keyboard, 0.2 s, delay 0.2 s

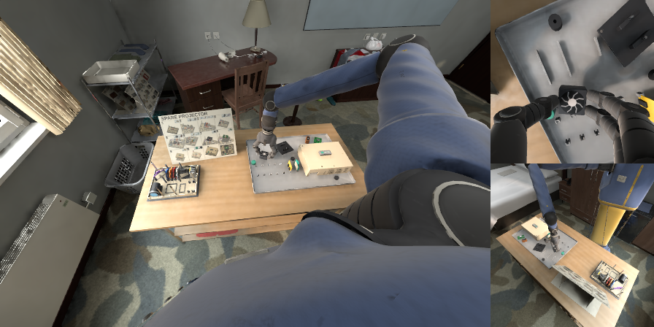R 118 781 666, 0 100 1, 95 1 -31, 45, tips 0 -34 176, 15 33 178, -15 33 178. Base. Head -26 53. Camera 1646, 0 80 60, 100 0 0

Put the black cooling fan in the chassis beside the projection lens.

> a50 r12 s19 q3 x14
